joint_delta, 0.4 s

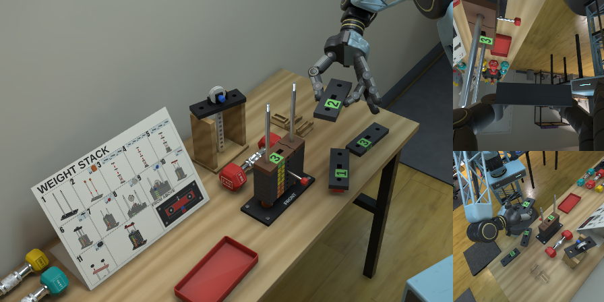R joints -1 42 -18 86 41 106 115, 657 37 331, -52 66 -55, -79 -62 0, 47, tips 0 -36 175, 30 104 173, 0 34 177, -30 108 170. Torso joints 530. Camera -248 825 1186, 67 -35 -66, -49 -87 -4

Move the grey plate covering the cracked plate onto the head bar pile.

R511594516443414494398485t500530490i500504498m500455481r500500500
